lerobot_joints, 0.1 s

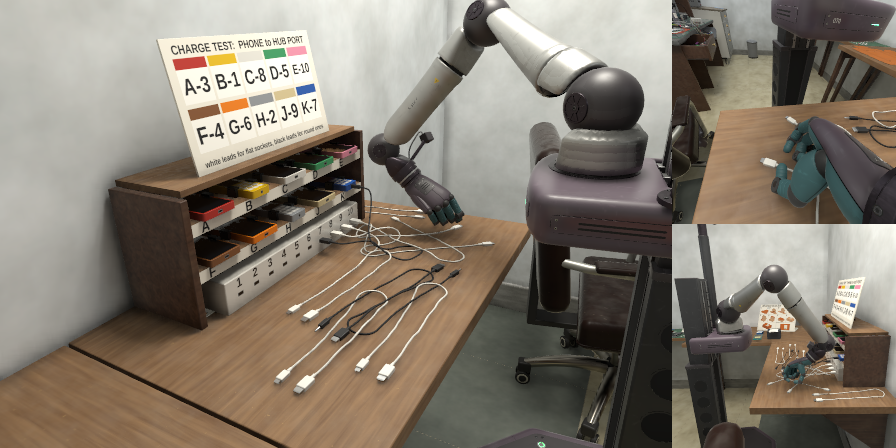R joints 46 68 33 90 139 -84 55, 340 -208 29, -31 -40 -86, -79 61 0, 8, tips 18 30 107, 18 63 108, 6 43 74, -10 40 66, -22 39 60. Torso joints 744. Base. Camera 111 922 479, 40 -84 -37, -91 -41 -5
{"j1.pos": 46.5, "j2.pos": 67.7, "j3.pos": 33.2, "j4.pos": 89.8, "j5.pos": 139.2, "j6.pos": -84.4, "j7.pos": 54.8, "grip.pos": 9, "thumb_x.pos": 17.6, "thumb_y.pos": 30.0, "thumb_z.pos": 106.6, "index_x.pos": 17.9, "index_y.pos": 63.3, "index_z.pos": 108.3, "middle_x.pos": 6.1, "middle_y.pos": 43.4, "middle_z.pos": 74.5, "ring_x.pos": -9.9, "ring_y.pos": 40.1, "ring_z.pos": 65.8, "little_x.pos": -21.5, "little_y.pos": 38.7, "little_z.pos": 59.7, "t1.pos": 743.9, "forward.pos": 0.0, "left.pos": 0.0, "turn_left.pos": 0.0}

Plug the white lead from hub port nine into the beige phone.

{"j1.pos": 46.5, "j2.pos": 68.2, "j3.pos": 32.9, "j4.pos": 89.8, "j5.pos": 138.7, "j6.pos": -84.0, "j7.pos": 54.6, "grip.pos": 9, "thumb_x.pos": 17.6, "thumb_y.pos": 30.7, "thumb_z.pos": 106.7, "index_x.pos": 17.9, "index_y.pos": 63.3, "index_z.pos": 108.2, "middle_x.pos": 5.8, "middle_y.pos": 44.0, "middle_z.pos": 74.8, "ring_x.pos": -9.9, "ring_y.pos": 40.2, "ring_z.pos": 65.9, "little_x.pos": -21.3, "little_y.pos": 38.6, "little_z.pos": 59.7, "t1.pos": 743.9, "forward.pos": 0.1, "left.pos": 0.0, "turn_left.pos": 0.0}
